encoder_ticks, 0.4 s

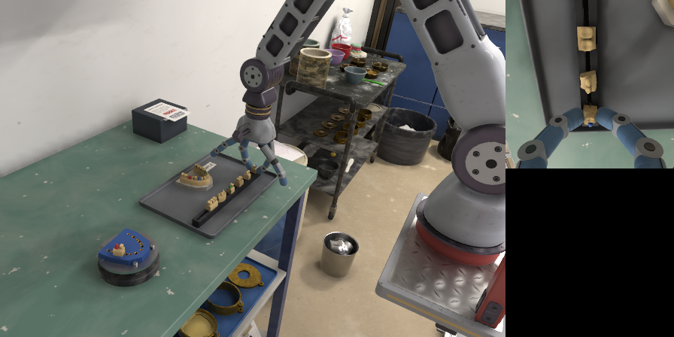R joints 1 34 118 1 28 -2, 764 -10 36, 1 1 -100, 100 -1 1, 126, tips 18 -98 131, 18 103 128, -18 13 148, -18 -13 148. Torso joints 409. Camera 346 789 588, 39 -76 -52, -86 -51 9
2064,2431,3392,2057,2365,2031,126,18,-98,131,18,103,128,-18,13,148,-18,-13,148,409

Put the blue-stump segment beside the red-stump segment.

2064,2422,3392,2058,2375,2030,126,18,-98,131,18,103,127,-18,-1,142,-18,0,142,409
